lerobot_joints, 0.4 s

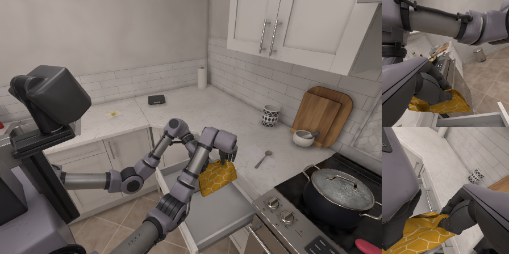R joints 62 -15 67 3 -94 -14, 706 -99 441, 0 0 -100, 90 44 0, 1, tips 15 35 125, 21 51 126, 5 51 125, -11 47 122, -28 49 109. L joints 56 -18 75 52 -111 -45, 579 -60 441, -12 -35 -93, -1 94 -35, 0, tips 13 -36 125, 21 -51 126, 5 -50 127, -11 -48 122, -28 -48 110. Torso joints 480. Base. Camera 145 -465 1052, 58 61 -53, 71 -70 -3
{"right_j1.pos": 62.4, "right_j2.pos": -14.6, "right_j3.pos": 66.9, "right_j4.pos": 2.5, "right_j5.pos": -94.1, "right_j6.pos": -14.2, "right_grip.pos": 1, "right_thumb_x.pos": 15.4, "right_thumb_y.pos": 35.1, "right_thumb_z.pos": 124.8, "right_index_x.pos": 20.7, "right_index_y.pos": 50.6, "right_index_z.pos": 125.6, "right_middle_x.pos": 5.0, "right_middle_y.pos": 51.1, "right_middle_z.pos": 125.5, "right_ring_x.pos": -10.8, "right_ring_y.pos": 47.2, "right_ring_z.pos": 122.1, "right_little_x.pos": -28.4, "right_little_y.pos": 48.5, "right_little_z.pos": 109.4, "left_j1.pos": 56.1, "left_j2.pos": -18.0, "left_j3.pos": 75.3, "left_j4.pos": 51.8, "left_j5.pos": -110.9, "left_j6.pos": -45.0, "left_grip.pos": 0, "left_thumb_x.pos": 13.0, "left_thumb_y.pos": -36.2, "left_thumb_z.pos": 125.4, "left_index_x.pos": 20.7, "left_index_y.pos": -50.5, "left_index_z.pos": 125.7, "left_middle_x.pos": 5.0, "left_middle_y.pos": -49.9, "left_middle_z.pos": 126.9, "left_ring_x.pos": -10.8, "left_ring_y.pos": -47.9, "left_ring_z.pos": 122.3, "left_little_x.pos": -28.3, "left_little_y.pos": -48.1, "left_little_z.pos": 109.7, "t1.pos": 480.1, "forward.pos": 0.0, "left.pos": 0.0, "turn_left.pos": 0.0}

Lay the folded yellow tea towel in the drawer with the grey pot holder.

{"right_j1.pos": 62.3, "right_j2.pos": -14.6, "right_j3.pos": 66.9, "right_j4.pos": 2.5, "right_j5.pos": -93.9, "right_j6.pos": -14.2, "right_grip.pos": 0, "right_thumb_x.pos": 17.7, "right_thumb_y.pos": 56.9, "right_thumb_z.pos": 116.7, "right_index_x.pos": 19.6, "right_index_y.pos": 38.7, "right_index_z.pos": 120.3, "right_middle_x.pos": 5.0, "right_middle_y.pos": 44.7, "right_middle_z.pos": 122.3, "right_ring_x.pos": -10.3, "right_ring_y.pos": 47.0, "right_ring_z.pos": 122.0, "right_little_x.pos": -28.4, "right_little_y.pos": 48.5, "right_little_z.pos": 109.4, "left_j1.pos": 56.0, "left_j2.pos": -18.0, "left_j3.pos": 75.3, "left_j4.pos": 51.7, "left_j5.pos": -110.9, "left_j6.pos": -45.1, "left_grip.pos": 0, "left_thumb_x.pos": 17.5, "left_thumb_y.pos": -61.4, "left_thumb_z.pos": 115.6, "left_index_x.pos": 19.7, "left_index_y.pos": -37.5, "left_index_z.pos": 120.7, "left_middle_x.pos": 5.0, "left_middle_y.pos": -41.0, "left_middle_z.pos": 122.5, "left_ring_x.pos": -11.2, "left_ring_y.pos": -47.2, "left_ring_z.pos": 122.0, "left_little_x.pos": -28.5, "left_little_y.pos": -48.0, "left_little_z.pos": 109.7, "t1.pos": 435.9, "forward.pos": 0.1, "left.pos": 0.2, "turn_left.pos": 0.0}
